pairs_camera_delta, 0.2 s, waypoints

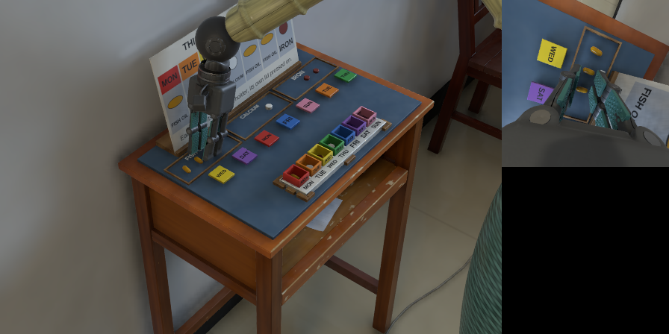R -92 -43 1696, -13 86 49, -82 -37 44, 26. Camera 1929, -1 -75 -66

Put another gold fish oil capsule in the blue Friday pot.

position x=+0 y=+4 z=+3 grip=-1
